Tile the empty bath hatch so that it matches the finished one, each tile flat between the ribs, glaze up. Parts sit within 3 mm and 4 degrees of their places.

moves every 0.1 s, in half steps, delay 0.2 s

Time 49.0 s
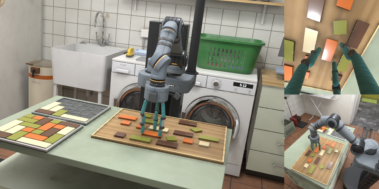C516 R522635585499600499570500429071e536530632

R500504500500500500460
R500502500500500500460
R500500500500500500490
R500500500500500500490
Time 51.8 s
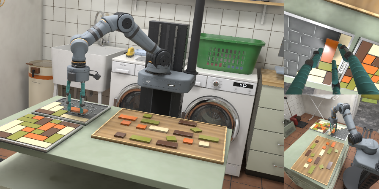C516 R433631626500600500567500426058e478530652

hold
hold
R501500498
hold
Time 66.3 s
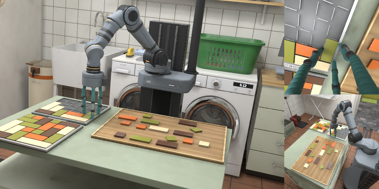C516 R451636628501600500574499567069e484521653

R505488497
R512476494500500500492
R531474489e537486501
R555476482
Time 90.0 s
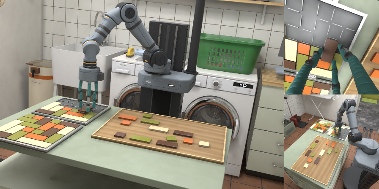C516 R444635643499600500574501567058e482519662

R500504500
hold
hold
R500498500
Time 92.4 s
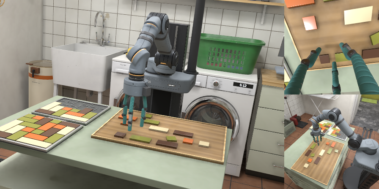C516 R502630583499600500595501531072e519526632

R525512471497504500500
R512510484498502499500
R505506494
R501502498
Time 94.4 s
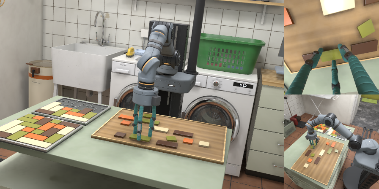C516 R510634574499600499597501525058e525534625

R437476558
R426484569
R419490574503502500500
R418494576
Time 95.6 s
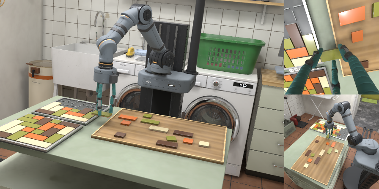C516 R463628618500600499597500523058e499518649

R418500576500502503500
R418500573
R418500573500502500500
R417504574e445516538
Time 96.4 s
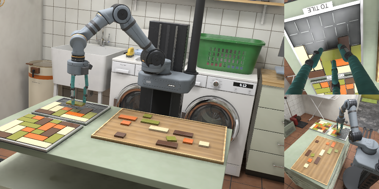C516 R427629651500600500598500521058e474521666

R468516528
R483516515
R495510506
hold
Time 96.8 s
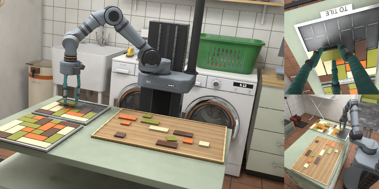C516 R417632659499600500598501521058e465524672

hold
R500498500
R500500500
R500508500
R502516501501500498500
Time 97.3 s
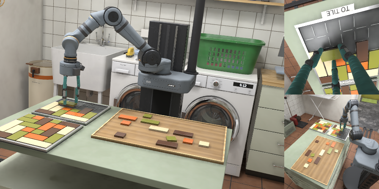C516 R417633660499600500598501521058e464525672

R502516501
R500510500500500500510
hold
hold
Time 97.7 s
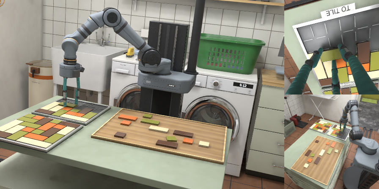C516 R417636660500600500598500521059e463527671

hold
hold
R504488498
R511476496
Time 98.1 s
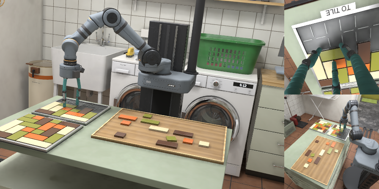C516 R417636660499600500598501521068e463527671

R530472491
R551476484500500500503
R574482477500498500500
R589488470
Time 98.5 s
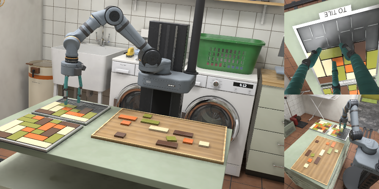C516 R420632659499600500598501521068e467523671

R595492470
R596496468
R595498470501498498500
R596500471
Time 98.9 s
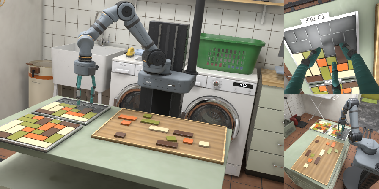C516 R439629653498600500598502522071e481517668

R596500471500498497500
R595500470
R595500470501498498500
R596502468
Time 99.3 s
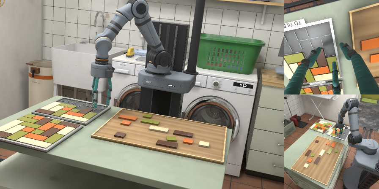C516 R460629646499600499597501523071e496512665

R595506470
R591508472
R575508475498498499500
R558510481
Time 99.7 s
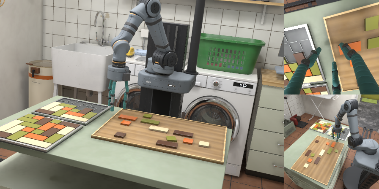C516 R481630639499600500597501524071e510510662

R537512488
R521512493
hold
hold
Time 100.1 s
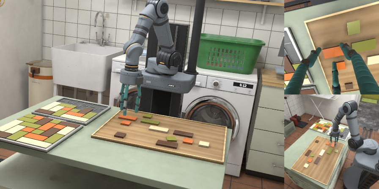C516 R494632635499600499597501525071e518510659

hold
hold
R501510498
R501518498
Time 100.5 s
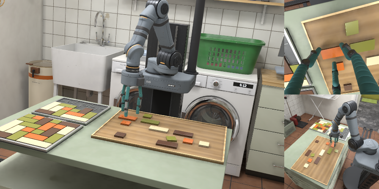C516 R495633635499600499597501525071e518510659

R500518500
R500512500502498501460
R500506500502498501460
R500504500500500500460
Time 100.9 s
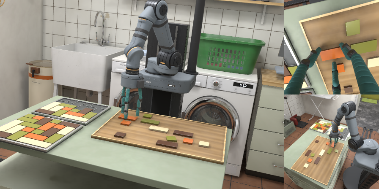C516 R495636635499600499597501525071e516512657

R500502500500502500460
R500500500500500500460e504502501
R500500500500500500490e506504502
R500498500500500500490
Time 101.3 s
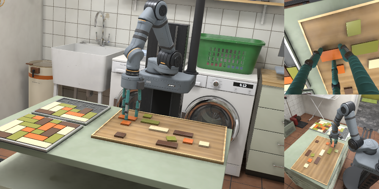C516 R495637635499600500597501525059e517512656

R497486500500502500490
R493470502500504500500
R485466506500512500500
R475470509500520500500
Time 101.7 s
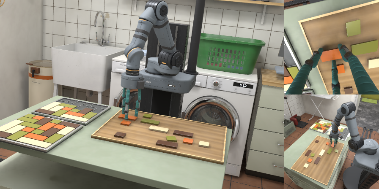C516 R495636635499600500597501524058e518512657

R465480513500528500500
R456486517500534500500
R454492517500536500500
R454494517500536500500
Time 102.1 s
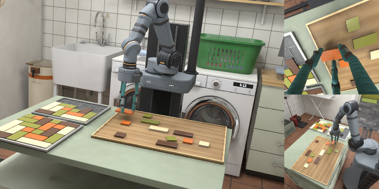C516 R490629637499600500599501510058e518509662

R454498517500536500500
R454500517500536500500
R454500517500536500500
R454500517502536501500
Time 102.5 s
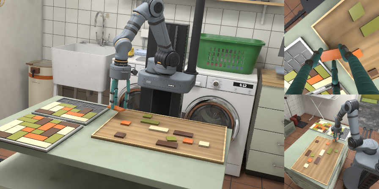C516 R480628641499600500598500482058e512510663

R452500519500536503500
R454500517499536502500
R454498517500536500500
R454500517500536500500
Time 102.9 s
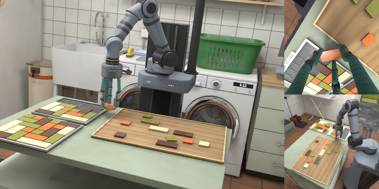C516 R469628645499600500590501456058e505511664

R454500517500536500500
R454500517499538502500
R454500517499538502500
R452500519502536501500
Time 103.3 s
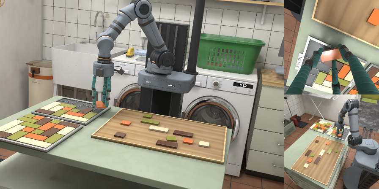C516 R459628648500600500574500433058e497513666

R454502517502536501500
R454504517499536502500
R455506518499536502500
R455508518500536500500
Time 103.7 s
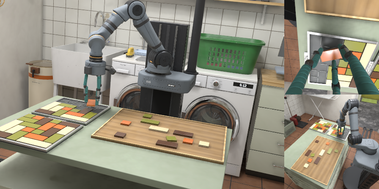C516 R447628653499600500549501413058e489516668

R462512513500528500500
R473516509499522502500
R482516506500514503500
R489514504502508501500
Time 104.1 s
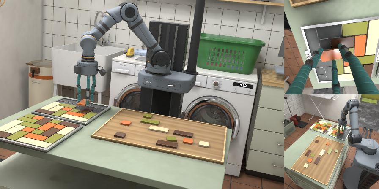C516 R438631656500600500526500404058e481519669

R496510502500502500500
hold
hold
R501498498
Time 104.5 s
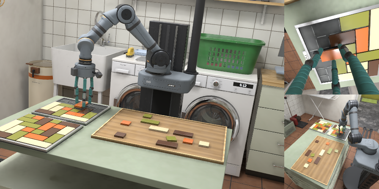C516 R436633657499600500521501402058e480521669

hold
hold
R500508500
R500516500500500497500
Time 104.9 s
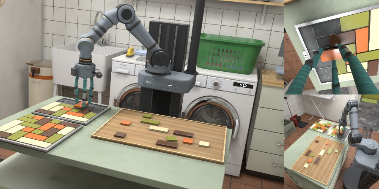C516 R436633657499600500521500402058e480521669

R500516500
R500512500500500500510
hold
hold
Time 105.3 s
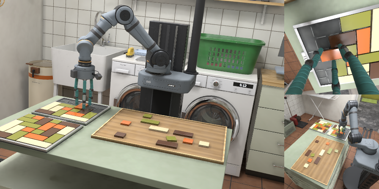C516 R437636657501600500521500402058e478522668

hold
R500498500
R504486498
R511476493500498500503
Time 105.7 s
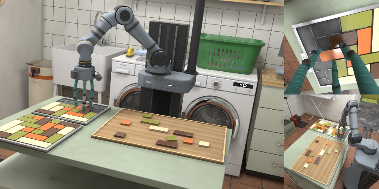C516 R437637657500600500521500402068e478522668

R528474484500494500500
R549478473500492500500
R570482459500490500500
R585488450500486500500
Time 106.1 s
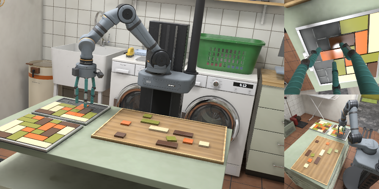C516 R439632655500600500523500403071e482520668

R590494446500484500500
R589496448501484498500
R587498446501484498500
R589500445500484500500e565500475
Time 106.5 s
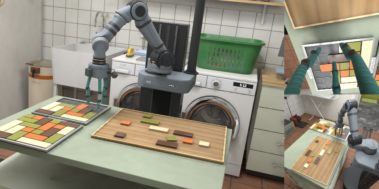C516 R459629643499600500534500406071e499515662

R593500446498484499500
R592498447498484499500
R589500448501484498500
R587500446501484498500
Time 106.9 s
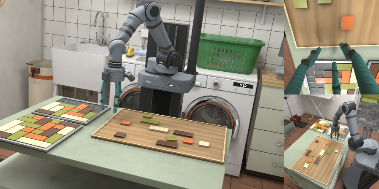C516 R479629632499600500545500411071e513514657

R590500446500484500500
R590500446498484499500
R590502446498484499500
R587504446498486499500
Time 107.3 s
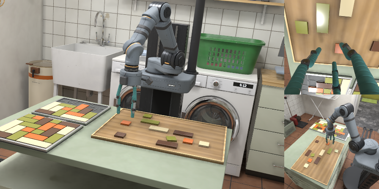C516 R496629621499600500555501416071e523514653

R589506448498486499500
R587506446498484499500
R572508457500486500500
R553510468500490500500
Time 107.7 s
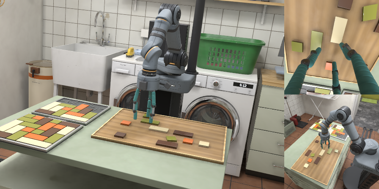C516 R516630609499600500564500423071e534516648

R533512480498494499500
R520512488
hold
R501502498
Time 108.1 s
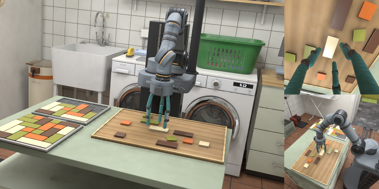C516 R529633602499600500570501428071e541519643

hold
hold
R500508500
R500516500
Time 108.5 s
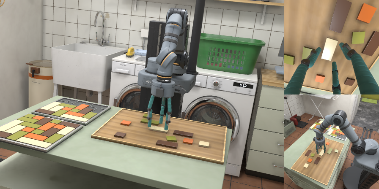C516 R530633601500600500570500429071e541519643

R500518500
R499514502500500500460
R499508502500500500460
R500502500500500500460
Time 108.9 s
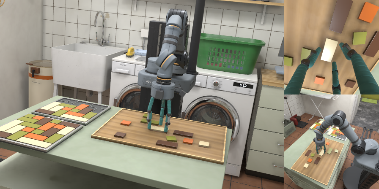C516 R530636601500600500570500429071e541520641

R500500500500500500460
R500500500500500500490
R500500500500500500490
R500498500500500500490
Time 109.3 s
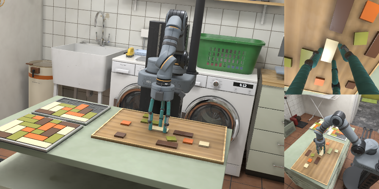C516 R530637601500600500570500429059e541521641

R497484500500498500500
R494470505500494500500
R481466515500488500500
R467470523500480500500
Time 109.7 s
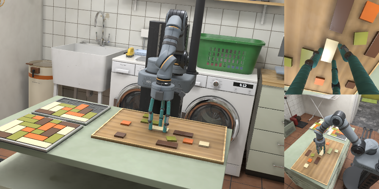C516 R529636601500600500570500429058e541520642

R451478533500470500500
R441486540501466498500
R437492542501464498500
R438494540502462501500
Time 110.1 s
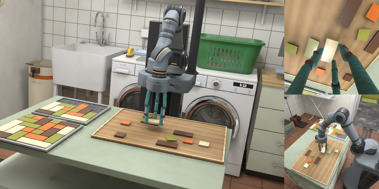C516 R523629606499600499581500441058e537515647

R437498542502462501500
R438500543502462501500
R437500542500462500500
R437498542500462500500e465496519
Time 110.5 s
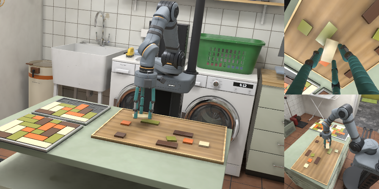C516 R509628615499600499594500466058e529512652

R438498543502462501500
R440500542502462501500
R437500542502462501500
R437500542502462501500
